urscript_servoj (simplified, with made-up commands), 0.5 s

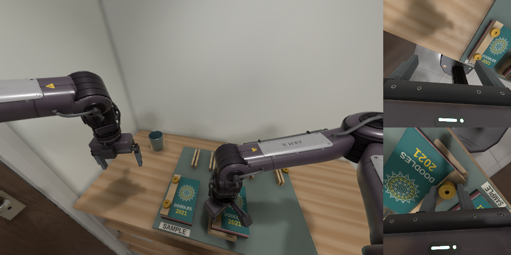R joints 101 39 -112 127 -73 -3 145, 351 -128 103, 0 0 -100, -51 86 0, 38. L joints 133 37 -126 104 -74 30 151, 481 199 263, 0 0 -100, 0 -100 0, 110. Torso joints 832. Base. Camera 143 -9 659, 80 -9 -60, -11 -99 0
right: servoj([1.7542, 0.6806, -1.9479, 2.2142, -1.2782, -0.0475, 2.5330])
right: rq_move(168)
left: servoj([2.3221, 0.6440, -2.2046, 1.8223, -1.2958, 0.5251, 2.6319])
left: rq_move(0)
set_torso([0.832])
set_base([0.000, 0.000, 0.0000])

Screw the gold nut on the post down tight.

right: servoj([1.8332, 0.6609, -2.0296, 2.2262, -1.2080, -0.0179, 1.4483])
left: servoj([2.3246, 0.6438, -2.2041, 1.8215, -1.2980, 0.5277, 2.6306])
set_torso([0.830])
set_base([0.000, 0.000, 0.0001])
